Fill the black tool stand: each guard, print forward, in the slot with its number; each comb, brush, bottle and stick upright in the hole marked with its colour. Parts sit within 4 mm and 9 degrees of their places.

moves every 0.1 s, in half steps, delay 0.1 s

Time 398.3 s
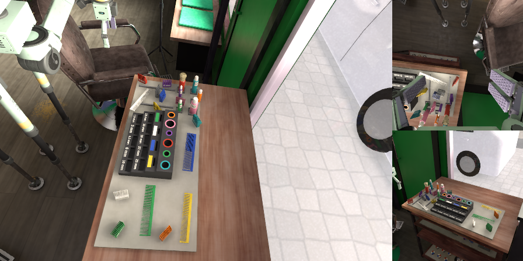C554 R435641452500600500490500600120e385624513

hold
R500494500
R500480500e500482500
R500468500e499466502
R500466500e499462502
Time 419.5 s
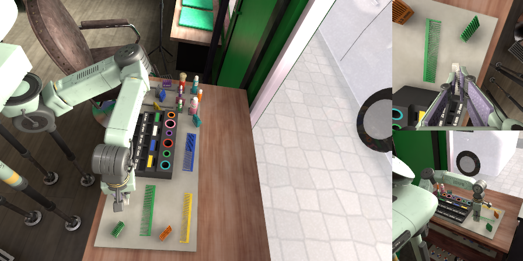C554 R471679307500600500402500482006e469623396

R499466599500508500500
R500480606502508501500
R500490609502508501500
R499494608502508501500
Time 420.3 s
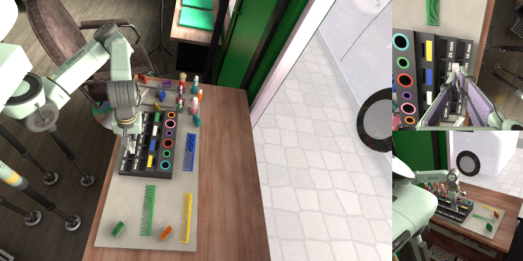C554 R470671355500600500400500494006e437630437

R499504608500508500500e397506556
R499508610502508501500e389498549
R500512606502508501500e398502538
R501518600503508499500e406498526
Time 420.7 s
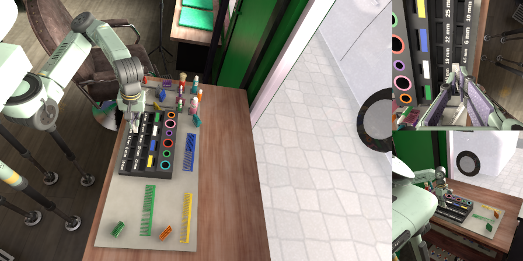C554 R470673378500600499400500500006e415631447

R501526585500508500500e423510520
R499532554
R500534523
R500522507503500499500
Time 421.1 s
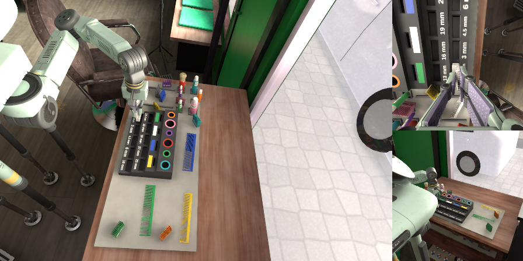C554 R470678390500600499400500504006e404633450

hold
hold
hold
hold
R500504500
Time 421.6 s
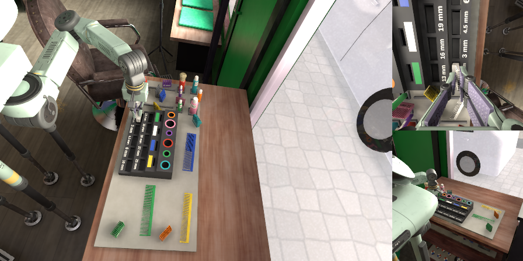C554 R470680391500600500400500504006e403635450

R500508500501500503500
R500510500
R500510500
R500508500
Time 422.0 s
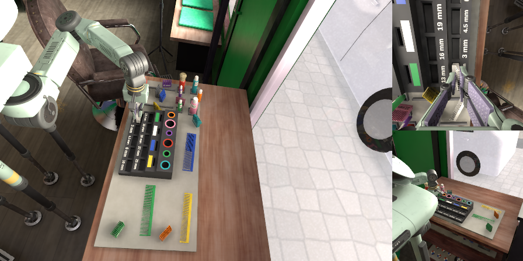C554 R470682391499600500400499504006e404635450

R500508500
R500508500
R500510500
R500506500
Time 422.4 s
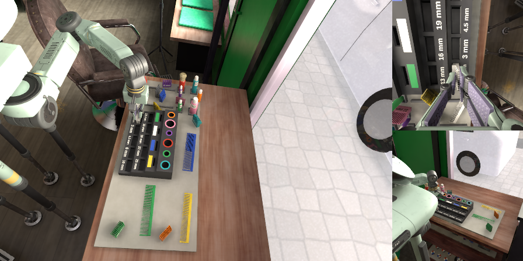C554 R470684391499600500400499504006e404636450

hold
hold
R500500500500500500507
hold
hold
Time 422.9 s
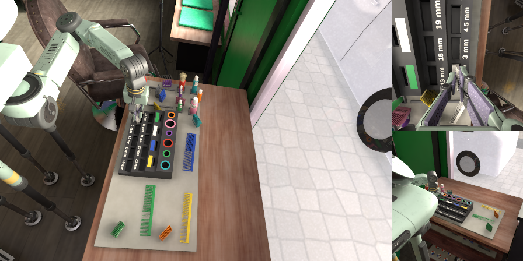C554 R470684391499600500400499504008e404636450

hold
hold
hold
R499482502
R502462504500498500503
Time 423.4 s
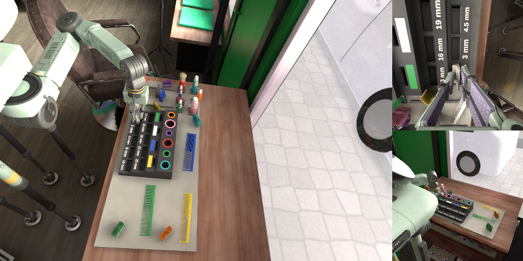C554 R470684391499600500400499504013e404636450

R515448514498484499500
R531448529498466499507
R547464546500448500500
R559486556503436499507
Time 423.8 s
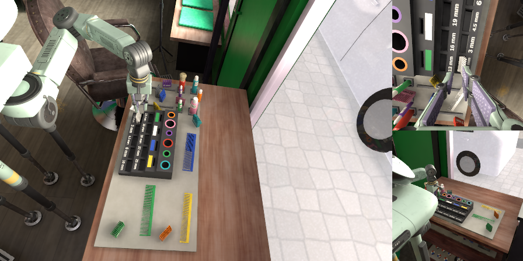C554 R474673395499600499401499487022e404631449

R561506557501432498500
R555520551501438498500
R537528535501458498500
R520530517501478498500
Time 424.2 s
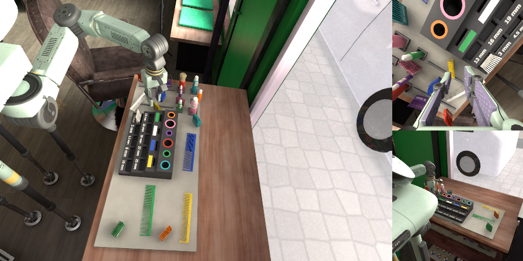C554 R486675406499600500417499444027e406627447

R508522505
hold
hold
hold
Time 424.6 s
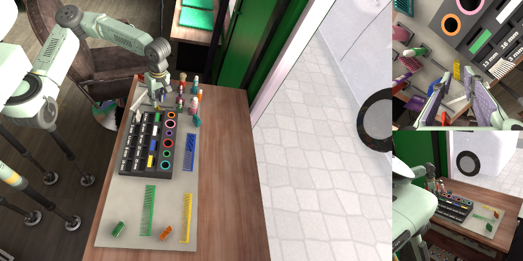C554 R488678408500600500420500439027e407628448

R503518499
R507534500500498500500
R506540499
R502536501
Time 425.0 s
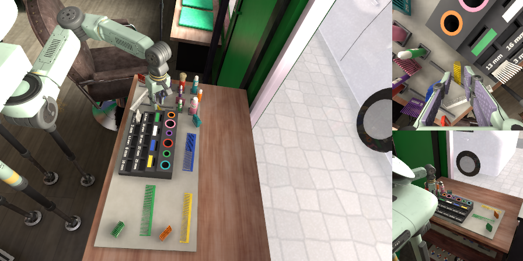C554 R489683408500600500421500439027e408629448

R500524500
hold
hold
R500498500500500500483
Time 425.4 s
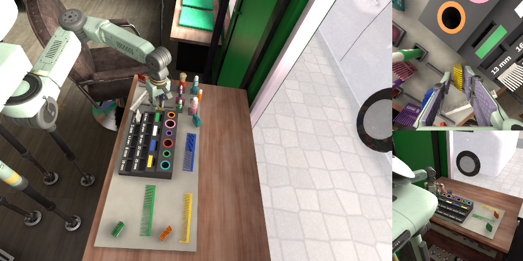C554 R489687408500600500421500439027e408632449

hold
R500500500
hold
hold
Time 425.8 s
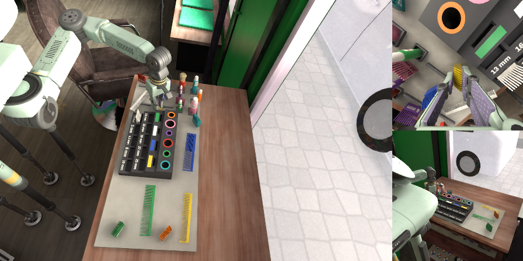C554 R489687408500600500421500439016e408632449

hold
R500500500500500500494
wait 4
R500482500
R499460497500502500500
R496436491500506500500
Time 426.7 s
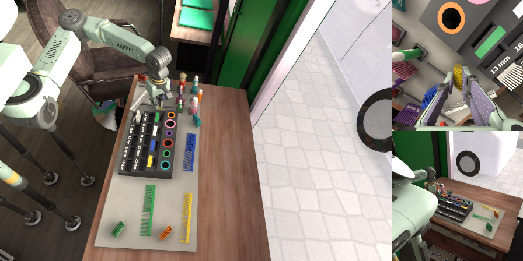C554 R489686408500600500421500439015e408631448

R495422478500514500500
R490424451500532500500
R486440425502548501500
R481468406502558501500
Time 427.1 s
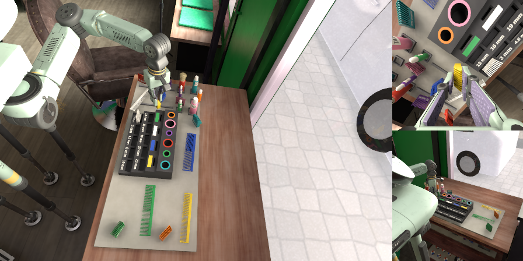C554 R487671403501600500414500449015e409625446

R481492403499562502500
R482516408499560502500
R484534424499548502500
R491540454497530501500
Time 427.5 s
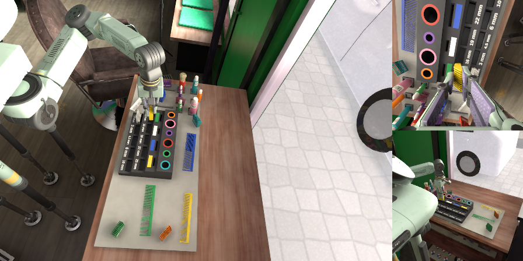C554 R484668383500600501400500490015e419624443

R496536481
R499522497498502499500
hold
hold
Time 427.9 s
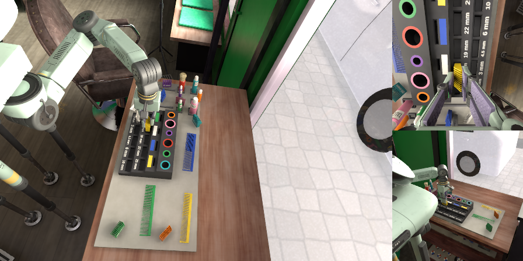C554 R482675376500600500400500504015e423628443

hold
R500502500
R500506500
R500508500
R500510500
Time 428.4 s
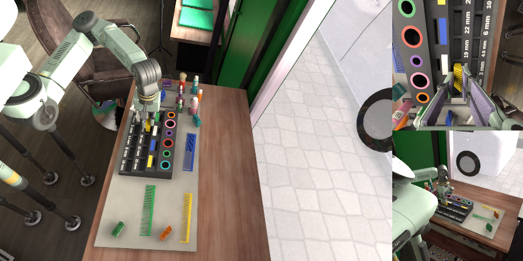C554 R482676376500600500400500504015e423629443

R500510500
R500510500
R500508500
hold
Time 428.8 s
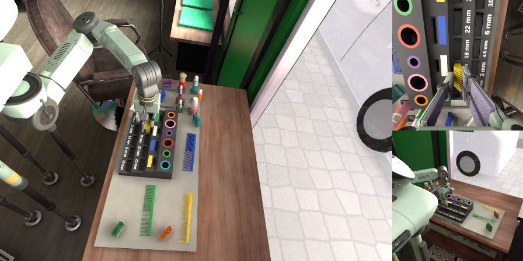C554 R482678376500600500400500504015e423630444

hold
hold
R500500500500500500510
R502500501500500500507
hold
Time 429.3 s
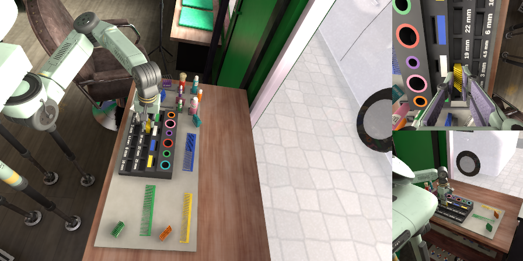C554 R482678376500600500400500504016e423630444

hold
hold
hold
hold
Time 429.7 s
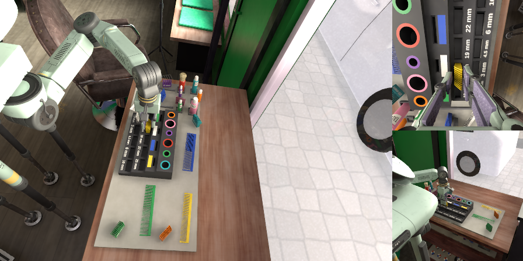C554 R483678376500600500400500504022e423630444

R498480499
R503460502501498503503
R530452512502490501500
R562458522500480500505
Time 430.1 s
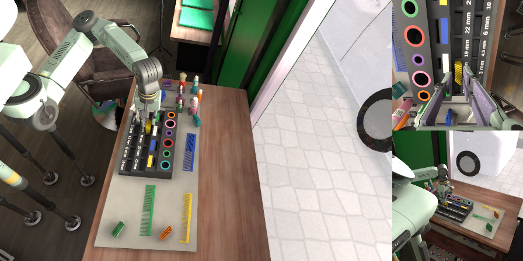C554 R483673377499600500400499502024e423628443

R589472532500472500500
R600486537500470500500
R606496538501468498500
R604502537501466498505
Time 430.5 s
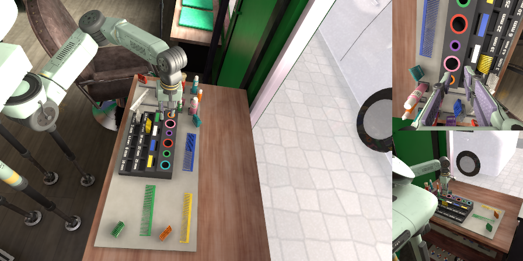C554 R502667384499600500402499482027e431624438

R608508539501466498500
R601516538501468498503
R595530536501470498500
R579544528502476497500
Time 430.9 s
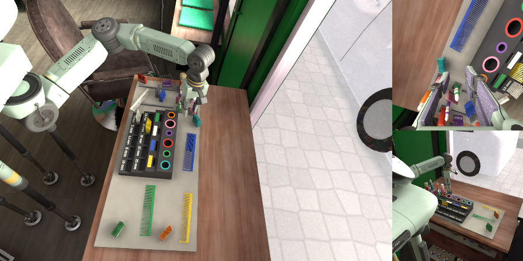C554 R524669392498600499409498459034e443625431

R552546519502484497500
R525540509501492498500
R508524503
R502510501
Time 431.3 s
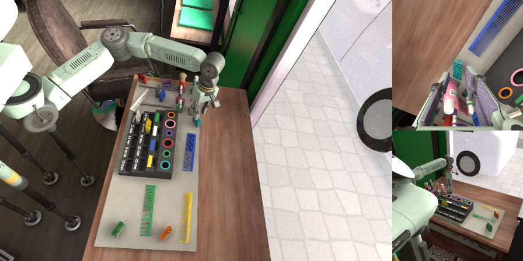C554 R533678395499600500413499450034e450629427

hold
hold
R500518500501504498500
R499536497501508498500
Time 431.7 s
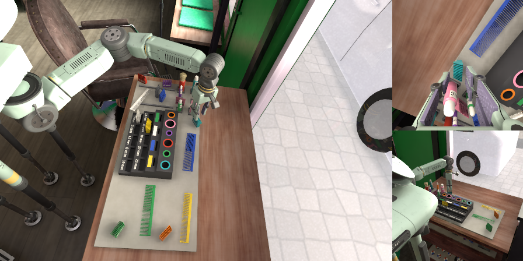C554 R533678396500600500413500450034e450630427

R499542497
R500536500
R500522500
R500508500
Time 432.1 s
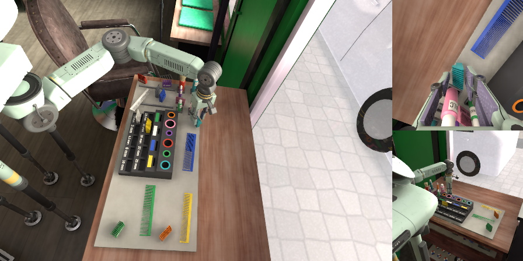C554 R533687395500600501412500453034e450633428

hold
R500500500500500500482
hold
hold
hold
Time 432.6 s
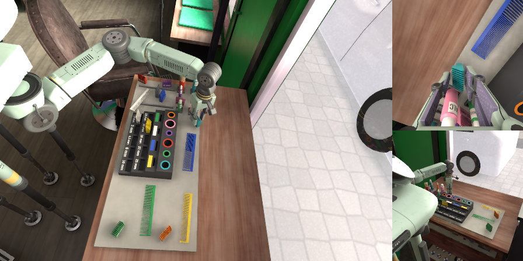C554 R533687395500600501412500453026e450634429

hold
hold
hold
hold
R500480500
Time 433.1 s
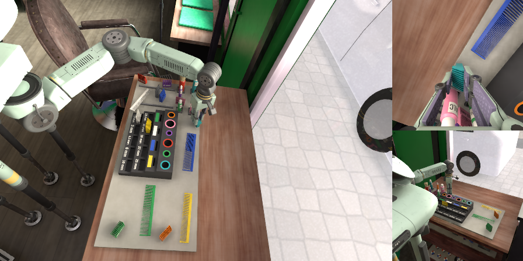C554 R533687395500600501412500453022e450634429

R499458497500502500500
R491434487498504499500
R477424476500506500500
R461426457500512500500
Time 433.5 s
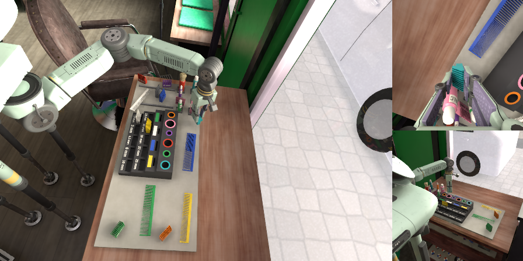C554 R533679394500600500411500454022e449630428

R447440441499516502500
R438456430499518502500
R432470424499518502500
R431482421499520502500
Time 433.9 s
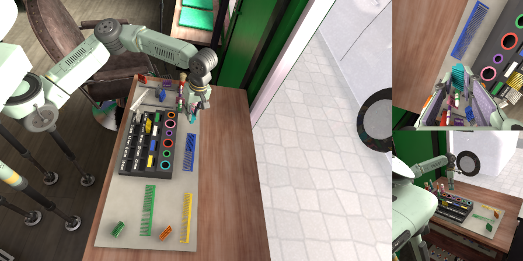C554 R522666383501600500407501464022e446623428

R431492421499520502500e490480496
R429498418499520502500e494482494
R428500419499520502500
R427504417499520502500
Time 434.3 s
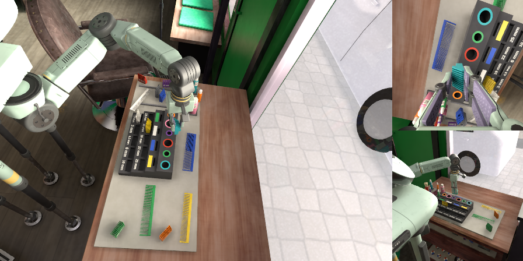C554 R508663366501600500403501478022e443619427

R429506418499520502500
R431512421499520502500e527512484
R430518420499520502500e539530482
R439530431499518502500e536526480
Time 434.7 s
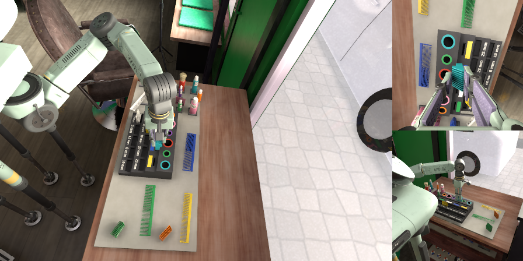C554 R492665348500600500400500493022e446618424

R449540442499514502500e529516480
R468542464499510502500
R488538485
R498522499
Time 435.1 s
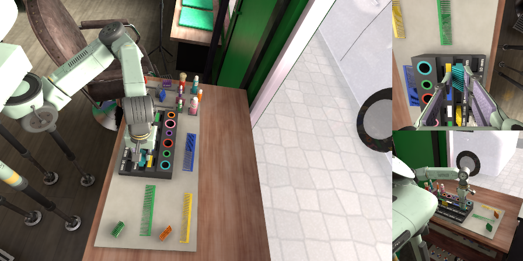C554 R482672336500600500400500504022e453622421

R500508500
hold
hold
R502502501
R500506500
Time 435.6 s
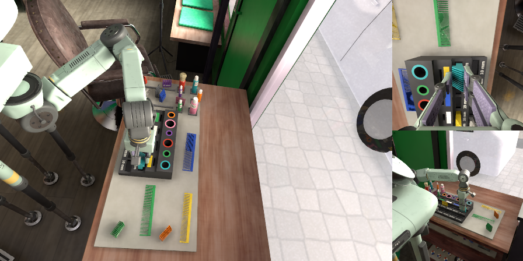C554 R482675336500600500400500504022e453623421

R500510500
R500510500
R500510500
R500508500
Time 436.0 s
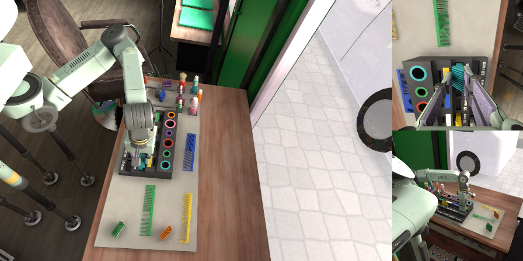C554 R482677336500600500400500504022e453624421

R500506500
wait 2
R500500500
hold
R500500500501500498510
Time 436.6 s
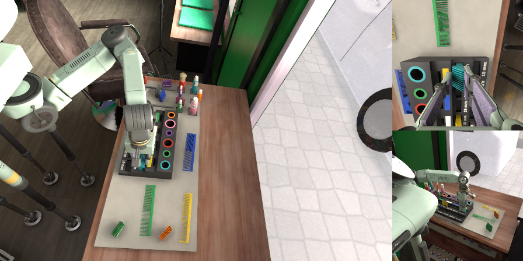C554 R482678336500600500400500504022e453625421

R500500500501500498507
hold
hold
hold
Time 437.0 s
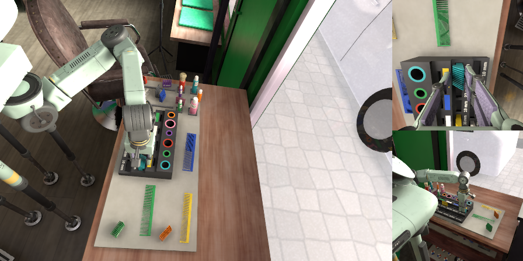C554 R482678336500600500400500504029e453624421

hold
R500482500
R502464497
R511456474500506500500
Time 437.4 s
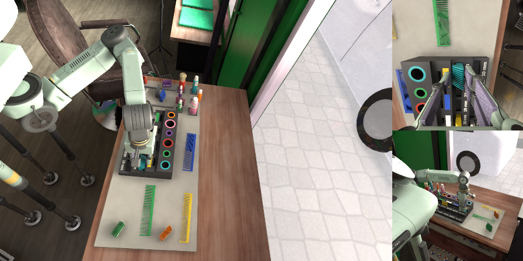C554 R482677336500600500400500504029e453624421

R523458448500514500500
R533468424500520500500
R538484413500522500500
R540494407500524500500
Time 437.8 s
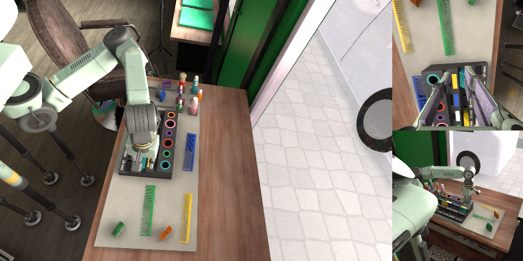C554 R486668326500600500401500513029e459620411

R541498405498526499497
R541500405498526499500
R541504405498524499500
R542512403498526499500
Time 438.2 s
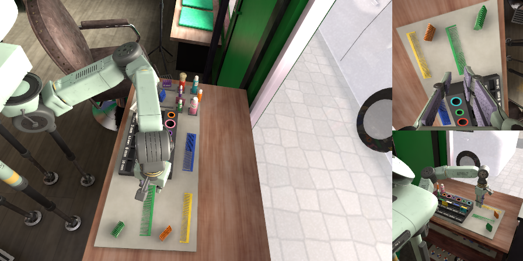C554 R495667306499600500405499531026e470621392

R541520408499524497500
R535532418499522497500
R528542433499518497500
R518544460498512499500
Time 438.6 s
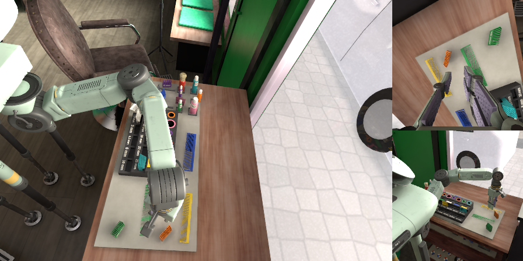C554 R503671286499600500412499547026e476625371

R509538482
R505522496
hold
hold
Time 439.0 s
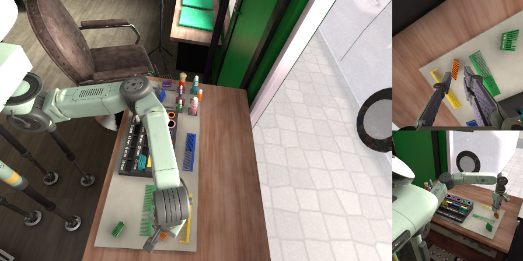C554 R506678281500600500414500552026e478629366

hold
R501504498500512500500
R501510494500524500500
R503520492500526500500
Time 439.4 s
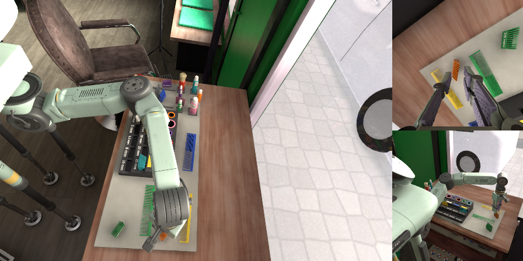C554 R506679281500600500418500557026e478629366

R504530493500524500500
R503536495500514500500
R499534497
R500522500
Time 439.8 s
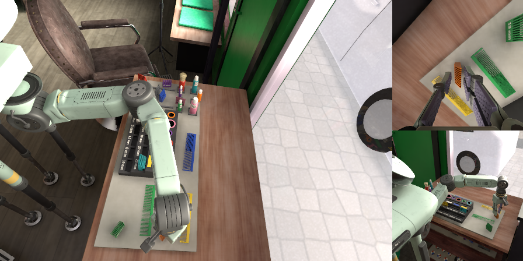C554 R507685279500600500426500567026e479633365

hold
R500500500
R500500500500500500482
hold
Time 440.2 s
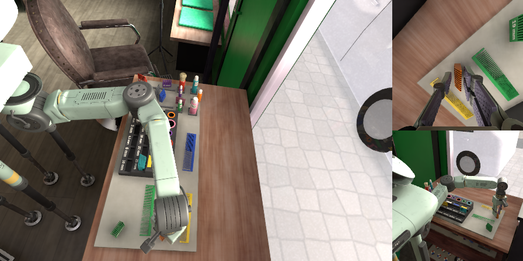C554 R507687279500600500426500567026e479634365

R500500500
hold
hold
hold
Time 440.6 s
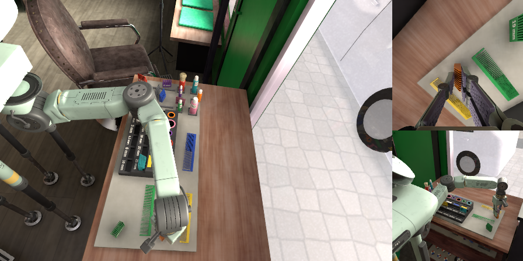C554 R507687279500600500426500567013e479634365

hold
R500500500500500500504
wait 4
R500480500
R499456502
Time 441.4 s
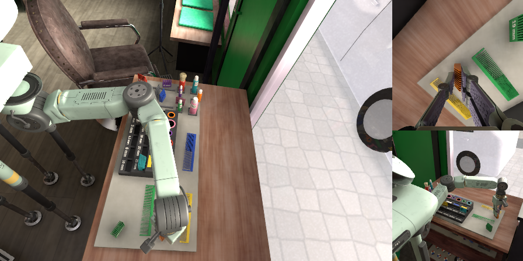C554 R507687279500600500426500567013e479634365

R497428508
R496410518500498500500
R492404535500494500500
R489408552500490500500
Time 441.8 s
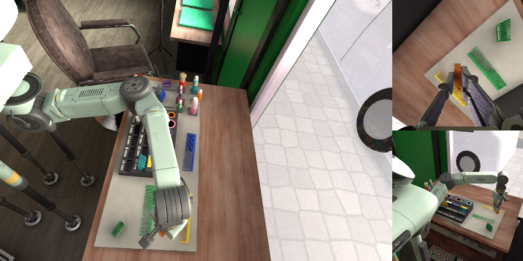C554 R506673281500600500426500567013e477627366

R485422573500486500500
R484438586502484501500
R481454599502482501500
R479470605502482501500
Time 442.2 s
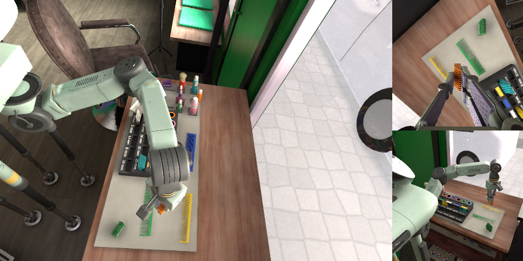C554 R503656296501600499420501560013e473619378

R479482609502480501500
R478490611501480503500
R477496608501480503500
R478500611502480501500
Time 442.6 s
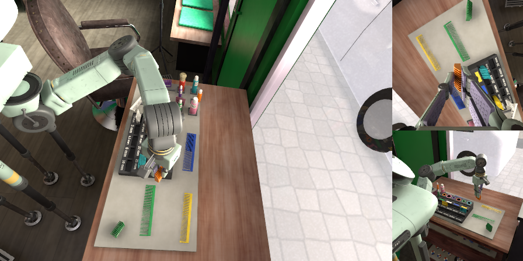C554 R498651318501600499412501548013e465616398

R479500609502480501500
R479502609501480503500
R479502609501480503500
R477502608502480501500
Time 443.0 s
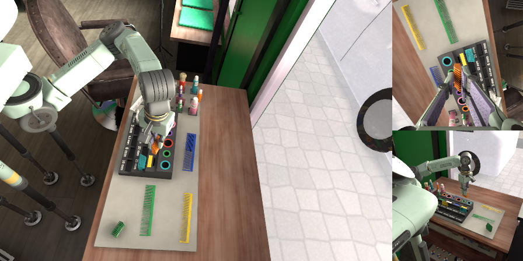C554 R493651342501600500406501534013e453618418

R478500611502480501500
R478502611502480501500
R478508611500480500500e411504560
R478518607500480500500e402494552
